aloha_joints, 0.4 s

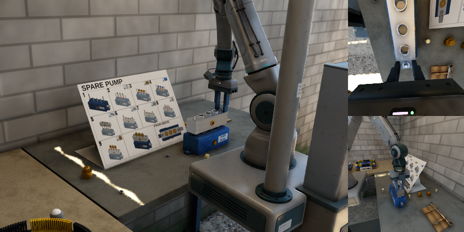R joints -16 27 -47 123 29 41 32, 429 -169 144, 0 -1 -100, 99 13 0, 29. Torso joints 577. Base. Camera -537 845 587, 74 -59 -33, -61 -79 4
[-0.272, 0.463, -0.828, 2.150, 0.499, 0.723, 0.559, 0.26, 0.577, 0.000, 0.000, 0.000]

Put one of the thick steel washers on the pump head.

[-0.283, 0.458, -0.865, 2.094, 0.473, 0.790, 0.573, 0.26, 0.578, 0.000, 0.000, 0.000]
